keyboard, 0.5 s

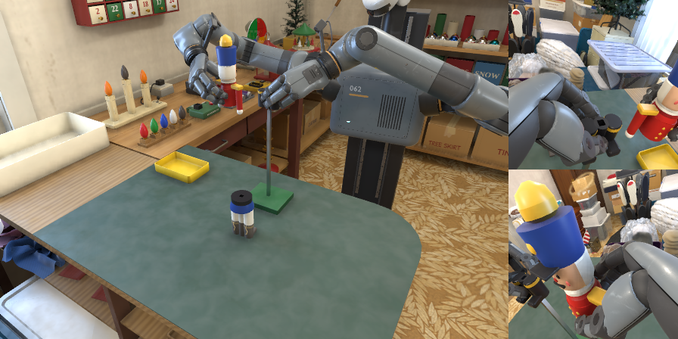R -75 310 905, 75 58 -33, -40 1 -91, 42, tips 17 17 124, 26 76 125, 6 76 125, -14 43 56. L 36 300 838, -61 67 42, 58 2 82, 13, tips 17 -30 123, 25 -60 125, 6 -60 124, -14 -43 56. Camera 604, -1 51 86, 100 1 0

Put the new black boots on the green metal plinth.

R> x15 L> f12 x13
